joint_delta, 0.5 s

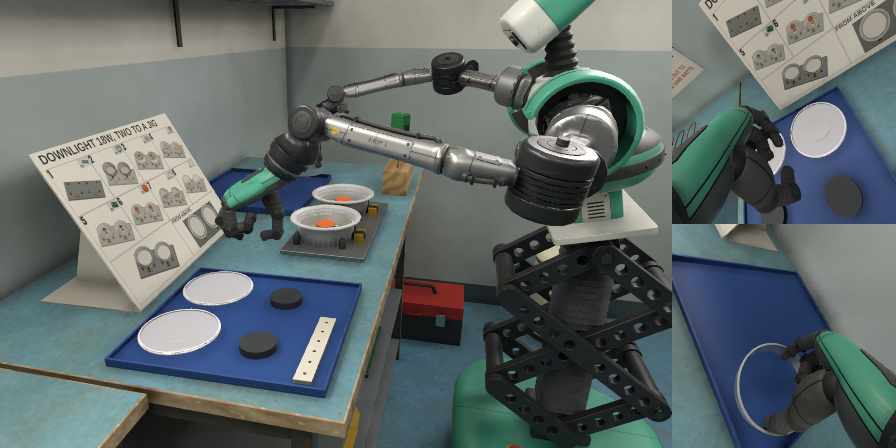R joints 116 36 -121 57 130 -42 -30, 723 -238 848, 1 -1 -100, 81 59 1, 50, tips 11 3 125, 21 92 127, 6 44 74, -10 40 66, -21 39 59. L joints 82 78 -60 91 72 -65 24, 591 468 904, -1 0 -100, -98 -18 1, 14, tips 17 -26 106, 18 -68 108, 6 -44 74, -10 -40 66, -21 -39 59. Torso joints 160. Base. Camera 279 1168 1229, 22 -91 -36, -97 -24 0

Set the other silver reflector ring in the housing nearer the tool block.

R540530542658507450401520t498486497i501513497m500500501r501500500l500500500 L499500499500500501500501t500501500i500500500m500500500r500500500l500500500 B500500500
